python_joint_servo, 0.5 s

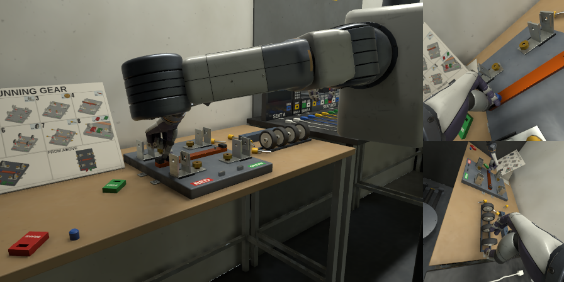R joints 90 101 -82 125 114 -65 -34, 368 -354 1002, 0 0 -100, 58 82 0, 40, tips 15 19 124, 24 74 126, 6 74 125, -10 40 66, -22 39 59. L joints 78 60 -90 111 51 -57 54, 567 247 876, 1 0 -100, -99 14 -1, 0, tips 5 -51 120, 20 -32 117, 6 -45 72, -10 -41 63, -21 -39 57. Torso joints 656. Base. Camera -167 830 1164, 66 -70 -25, -73 -68 -2
right.servo_j([1.574, 1.765, -1.437, 2.189, 1.992, -1.129, -0.589])
right.gripper.move(0.040)
right.move_thumb(0.015, 0.019, 0.124)
right.move_index(0.024, 0.074, 0.126)
right.move_middle(0.006, 0.074, 0.125)
right.move_ring(-0.010, 0.040, 0.066)
right.move_little(-0.022, 0.039, 0.059)
left.servo_j([1.355, 1.053, -1.570, 1.937, 0.882, -0.993, 0.942])
left.gripper.move(0.000)
left.move_thumb(0.005, -0.051, 0.120)
left.move_index(0.020, -0.032, 0.117)
left.move_middle(0.006, -0.045, 0.072)
left.move_ring(-0.010, -0.041, 0.063)
left.move_little(-0.021, -0.039, 0.057)
torso.move(0.656)
base.move(0.000, 0.000, 0.000)

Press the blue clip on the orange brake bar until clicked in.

right.servo_j([1.575, 1.766, -1.435, 2.194, 1.990, -1.130, -0.584])
right.move_thumb(0.014, 0.019, 0.124)
right.move_middle(0.006, 0.075, 0.125)
right.move_little(-0.021, 0.039, 0.059)
left.servo_j([1.407, 1.219, -1.520, 2.003, 1.027, -0.997, 0.790])
left.gripper.move(0.017)
left.move_thumb(0.015, -0.025, 0.125)
left.move_index(0.015, -0.069, 0.126)
left.move_middle(0.006, -0.044, 0.074)
left.move_ring(-0.010, -0.041, 0.066)
left.move_little(-0.021, -0.039, 0.059)
